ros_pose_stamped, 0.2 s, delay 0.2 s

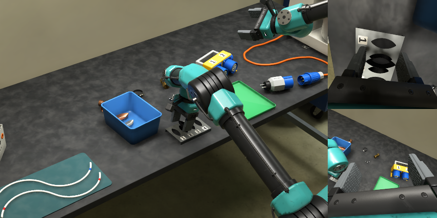R 632 -272 411, 93 18 -30, 30 -87 39, 94. L 707 -35 48, 3 23 -97, 99 -14 0, 61. Camera -374 1176 1309, 56 -58 -59, -70 -71 3
right_pose: {position: {x: 0.6323, y: -0.2720, z: 0.4113}, orientation: {x: 0.770, y: 0.243, z: 0.586, w: 0.067}}
right_gripper: {position: 0.0940}
left_pose: {position: {x: 0.7071, y: -0.0354, z: 0.0477}, orientation: {x: -0.750, y: -0.651, z: -0.086, w: 0.077}}
left_gripper: {position: 0.0610}

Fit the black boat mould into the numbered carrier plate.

right_pose: {position: {x: 0.6324, y: -0.2720, z: 0.4113}, orientation: {x: 0.770, y: 0.243, z: 0.586, w: 0.067}}
left_pose: {position: {x: 0.7072, y: -0.0350, z: 0.0320}, orientation: {x: -0.749, y: -0.653, z: -0.085, w: 0.075}}
left_gripper: {position: 0.0586}
